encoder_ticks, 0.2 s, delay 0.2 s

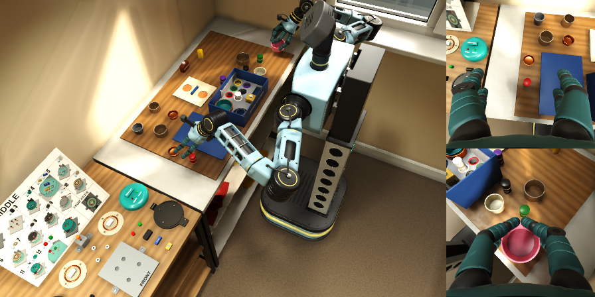R joints 119 123 -110 135 -79 69 -119, 361 -341 136, 47 43 -77, 67 -74 0, 0, tips 19 -8 131, 19 8 131, -19 40 131, -19 -41 131. L joints 85 114 -68 136 -94 67 -60, 402 416 212, 61 5 -79, 9 -100 0, 112, tips 19 66 131, 19 -66 131, -19 -66 131, -19 66 131. Torso joints 617. Base. Camera -178 1031 1316, 32 -47 -82, -88 -47 -7
3403,3449,794,3589,1149,2835,689,0,19,-8,131,19,8,131,-19,40,131,-19,-41,131,3020,3348,1269,3594,974,2814,1370,112,19,66,131,19,-66,131,-19,-66,131,-19,66,131,617,0,0,2048

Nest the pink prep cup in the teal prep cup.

3423,3102,840,3628,1115,2899,1082,0,19,-8,132,19,8,131,-19,34,131,-19,-35,131,3019,3349,1267,3595,973,2811,1370,112,19,66,131,19,-66,131,-19,-66,131,-19,66,131,618,0,0,2048
